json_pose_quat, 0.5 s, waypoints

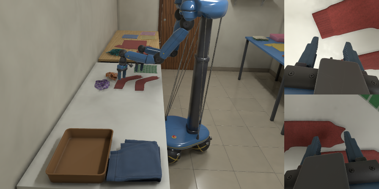R 462 -156 70, 11 -3 -99, -78 -62 -7, 53. L 605 115 96, 7 5 -100, -54 -84 -8, 57. Base. Camera 375 2120 950, 2 -89 -45, -100 -3 2
{"right": {"position": [0.462, -0.156, 0.070], "rotation": [0.013, -0.897, 0.438, -0.058], "gripper": 0.053}, "left": {"position": [0.605, 0.115, 0.096], "rotation": [0.036, -0.959, 0.280, -0.026], "gripper": 0.057}, "base": [0.000, 0.000, 0.000]}

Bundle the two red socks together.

{"right": {"position": [0.461, -0.140, 0.061], "rotation": [0.005, -0.871, 0.491, -0.020], "gripper": 0.050}, "left": {"position": [0.623, 0.117, 0.071], "rotation": [0.012, -0.992, 0.126, -0.011], "gripper": 0.051}}
